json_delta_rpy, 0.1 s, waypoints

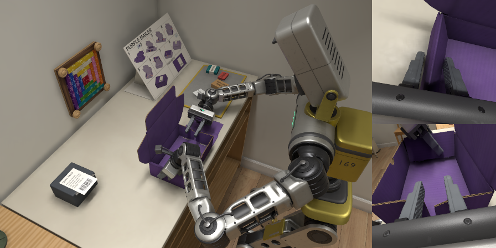R 479 -61 72, 11 97 -23, 99 -9 10, 32. L 521 149 39, 53 -8 -84, -12 -99 1, 31. Base. Camera 178 819 1010, 25 -68 -69, -94 -34 0

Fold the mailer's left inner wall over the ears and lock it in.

{"right": {"position": {"x": -1.7, "y": -2.1, "z": -22.1}, "rotation": {"roll": -1.5, "pitch": 2.3, "yaw": -0.2}, "grip": 0.32}, "left": {"position": {"x": 2.4, "y": 5.1, "z": -16.0}, "rotation": {"roll": 1.0, "pitch": 0.5, "yaw": 0.4}, "grip": 0.07}, "base": {"forward": 0.0, "left": -0.1, "turn_left": 0.0}}
